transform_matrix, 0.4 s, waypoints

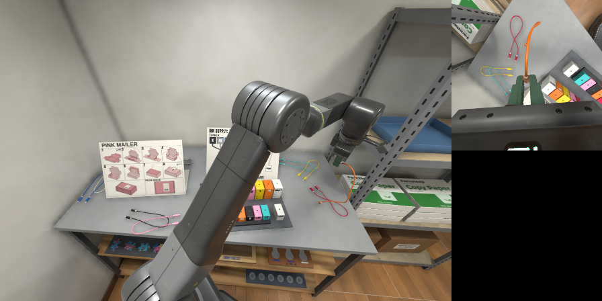R 30 -689 345, 6 -22 -97, -13 97 -23, 10. Base. Head -38 39. Camera -103 -56 791, 62 -48 -62, -61 -79 0
matrix: -0.990 -0.127 0.055 0.030 -0.136 0.965 -0.222 -0.689 -0.025 -0.228 -0.973 0.345; gripper: 0.010
base: 0.000 0.000 0.000
head: -0.656 0.672

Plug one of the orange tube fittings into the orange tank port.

matrix: -0.938 -0.212 -0.275 0.015 -0.179 0.974 -0.142 -0.671 0.298 -0.085 -0.951 0.401; gripper: 0.000
